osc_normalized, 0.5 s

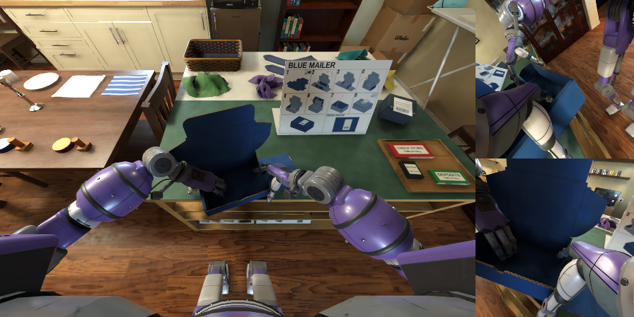R 327 -93 46, -12 36 -93, 95 30 -1, 96, tips 15 -6 125, 22 114 121, 3 97 126, -13 101 122. L 308 114 20, 2 5 -100, 2 100 5, 96, tips 15 12 123, 21 -106 124, 3 -104 125, -12 -107 121. Base. Head 0 57. Camera 101 0 577, 54 0 -84, 0 -100 0

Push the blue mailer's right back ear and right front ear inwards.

[-0.009, 0.162, -0.002, 0.000, -0.005, -0.010, -1.00, 0.000, 0.000, 0.000, -0.005, -0.054, 0.021, 0.011, 0.014, -0.001, 0.000, 0.000, 0.000, 0.000, 0.000, 0.000, 0.000, 0.000, 0.000, -1.00, 0.000, 0.000, 0.000, 0.000, 0.000, 0.000, 0.011, -0.017, -0.004, 0.000, 0.000, 0.000, 0.000, 0.000, 0.000, 0.000, 0.000]
